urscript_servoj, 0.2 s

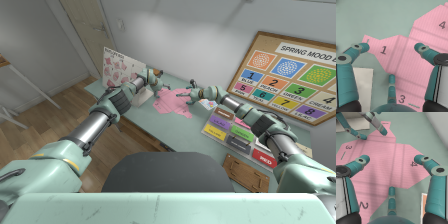R joints 55 32 -65 73 -115 39 -88, 689 -119 59, 56 57 -60, 40 -82 -40, 104, tips 0 -60 147, 52 30 147, -52 30 147. L joints 70 2 -72 27 -123 54 -86, 765 47 46, 47 -29 -83, -11 -96 27, 104, tips 0 60 147, 52 -30 146, -51 -29 147. Torso joints 394. Base. Head 0 52. Camera 103 -1 622, 61 0 -79, 0 -100 0
servoj([0.9550, 0.5652, -1.1352, 1.2740, -2.0055, 0.6782, -1.5404]) # right
rq_move(68) # right
set_thumb([0.000, -0.060, 0.147]) # right
set_index([0.052, 0.030, 0.147]) # right
set_middle([-0.052, 0.030, 0.147]) # right
servoj([1.2302, 0.0351, -1.2490, 0.4674, -2.1447, 0.9489, -1.4929]) # left
rq_move(69) # left
set_thumb([0.000, 0.060, 0.147]) # left
set_index([0.052, -0.030, 0.146]) # left
set_middle([-0.051, -0.029, 0.147]) # left
set_torso([0.394])
set_base([0.000, 0.000, 0.0000])
set_head([0.0004, 0.9067])

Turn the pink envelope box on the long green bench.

servoj([0.9447, 0.5894, -1.1315, 1.3018, -2.0055, 0.6757, -1.5350]) # right
rq_move(67) # right
set_middle([-0.053, 0.030, 0.147]) # right
servoj([1.2081, 0.0960, -1.2874, 0.6361, -2.2110, 0.9630, -1.3518]) # left
rq_move(62) # left
set_index([0.053, -0.031, 0.146]) # left
set_middle([-0.056, -0.030, 0.147]) # left
set_base([0.000, 0.000, 0.0001])
set_head([-0.0024, 0.9063])
